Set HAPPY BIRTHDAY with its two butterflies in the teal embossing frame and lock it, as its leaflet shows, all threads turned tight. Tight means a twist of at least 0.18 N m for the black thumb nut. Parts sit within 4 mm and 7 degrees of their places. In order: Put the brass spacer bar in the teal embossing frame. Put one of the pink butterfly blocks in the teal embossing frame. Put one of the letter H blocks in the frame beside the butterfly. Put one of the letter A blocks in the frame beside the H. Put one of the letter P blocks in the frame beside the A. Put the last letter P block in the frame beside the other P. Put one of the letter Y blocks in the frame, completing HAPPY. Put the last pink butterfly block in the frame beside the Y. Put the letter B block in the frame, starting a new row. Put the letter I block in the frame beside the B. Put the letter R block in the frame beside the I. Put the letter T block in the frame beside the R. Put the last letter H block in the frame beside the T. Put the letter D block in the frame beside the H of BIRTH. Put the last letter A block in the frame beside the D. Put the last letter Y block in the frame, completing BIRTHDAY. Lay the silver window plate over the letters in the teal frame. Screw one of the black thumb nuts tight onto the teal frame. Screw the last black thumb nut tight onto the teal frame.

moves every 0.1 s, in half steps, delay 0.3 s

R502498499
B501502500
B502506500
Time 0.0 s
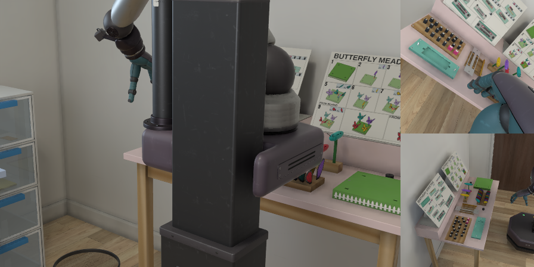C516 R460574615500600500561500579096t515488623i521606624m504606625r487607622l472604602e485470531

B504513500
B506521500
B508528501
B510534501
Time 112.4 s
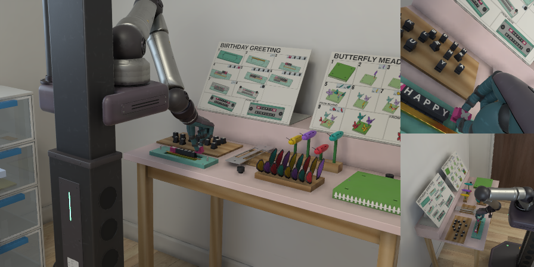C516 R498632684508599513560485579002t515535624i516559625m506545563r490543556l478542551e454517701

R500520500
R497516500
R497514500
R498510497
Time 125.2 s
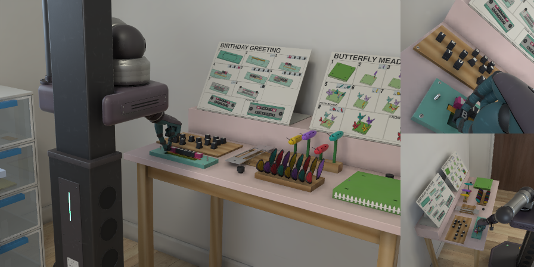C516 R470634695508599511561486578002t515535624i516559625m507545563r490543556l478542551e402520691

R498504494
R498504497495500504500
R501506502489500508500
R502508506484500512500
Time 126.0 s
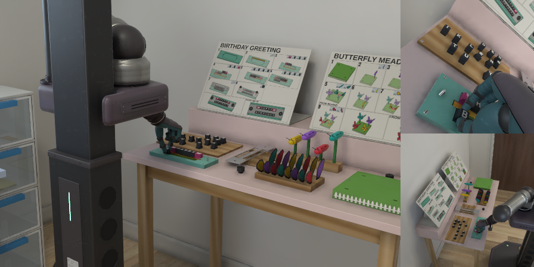C516 R470638695504600507562492578002t515535624i516559625m507545563r490543556l478542551e406520693

hold
hold
R499502498t501506498i500494498
Rt499500500i500499500
R499500498t500498500i500502500
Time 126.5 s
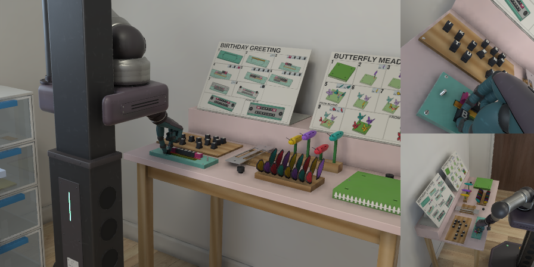C516 R470638695500600502562498578002t515535624i516559625m507545563r490543556l478542551e410517694

R498498497t500496500i500504500
R498492497e494494495
R499484496m500500501e494486492
R500472497m500500502r500497503l500500503e496472488
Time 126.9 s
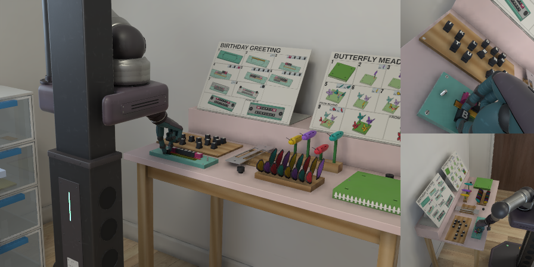C516 R470638695500600502562498578004t515534624i516560626m507545563r490543556l478542551e410517694

R503464500t500499500m500499507r500498506l500499504e500460487
R503462518m500499504r500499505l501498506e504450485
R505466536i499500500m500499507r500500503e508448484
R508478574500498500500m499500505r500500502l500500502e513452488
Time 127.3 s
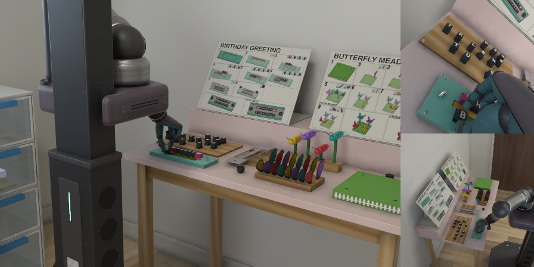C516 R470636695500600502562498578008t515531624i516564625m507545564r490541558l478541553e409515693

R512486603m499500505r500500502l500500502e521462492
R513494625500496500500r500500502e527472500
R514496632r500500502l501499502e531482504
R514496632499496498500m500500501r500500502e532490509
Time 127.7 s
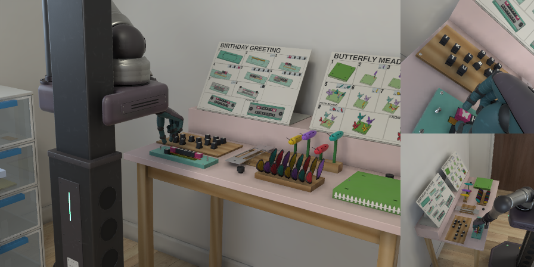C516 R470631700500600502562498578009t515530624i515564626m507543571r490540562l478540557e410507691

R514496632r500500502e534496512
R514494632499496498500e538500514
R514494629e540508517
R510496607e535512517
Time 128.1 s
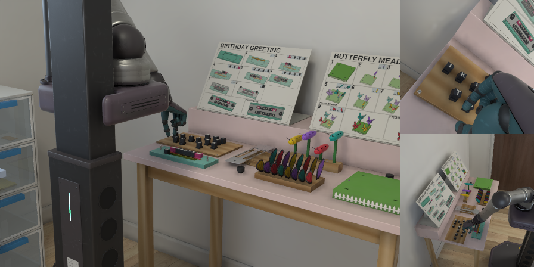C516 R473631725500600501560499580009t515530624i515564626m506543574r490540565l479539560e416503691

R507496580500498500500e527512512
R505498544e513508508
Re505506504
hold
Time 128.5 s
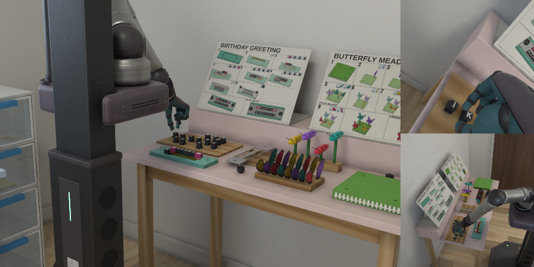C516 R475630745501600500559499581009t515530624i515564626m506543574r490540566l479539560e422503694

hold
R499498498
hold
R499506498
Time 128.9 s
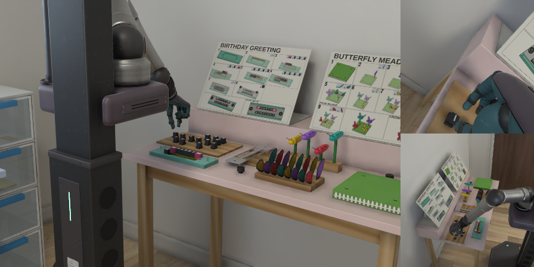C516 R475630749501600500559500581009t515530624i515564626m506543574r490540566l479539560e424504695

R499520498
R499532498
R500534497
R500530497503502500500t501504500i501494500
R500522497
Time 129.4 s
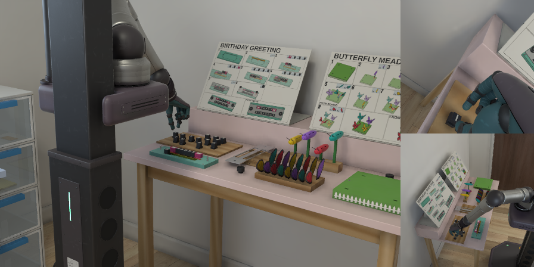C516 R475632749501600500559499581009t515530624i515564626m506543574r490540566l479539560e424506695

Rt500504500i501494500
R502506499t500499500
Rt500504499i500495498m500500499r500500499l500500499
Rt501509497i501491496m500500497r500500497l500500498
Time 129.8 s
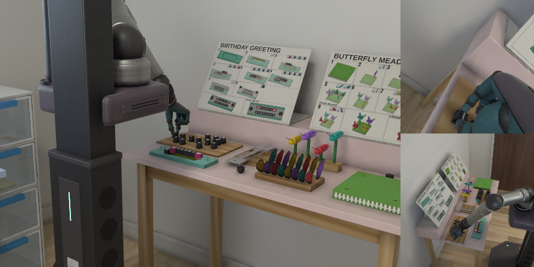C516 R475637749500600501559499581004t515533624i516560626m506543574r490540566l479539560e423511697

Rt502512496i502490496l501500497
R500498497m500500497r500500497
R500496497t501511497m500500497r500500497l501501497
R500490497m500500497r500500497
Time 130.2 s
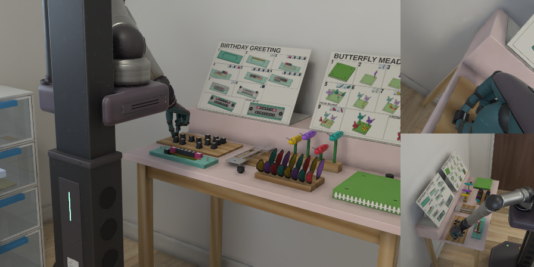C516 R475638750501600501559499581003t515532624i516557625m506544573r490540565l479539559e423512697

R500482497m500500497r500500497l500500498
R500470497m500500497r500501497l500500498
R501462494
R499460478m500500497r500501498l500501498
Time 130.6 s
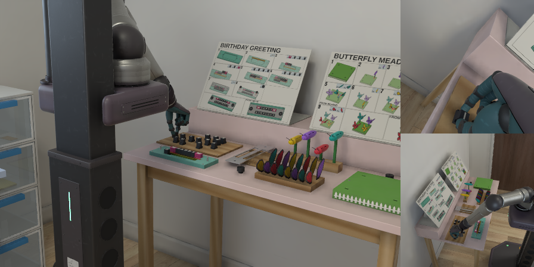C516 R475637749501600501559499581002t515533624i517557625m506544569r490540561l479540555e423512697

R498466454502500499500
R497480415505500496500m500500497r500501498l500501498
R496492381506502495500
R496500358508502494500
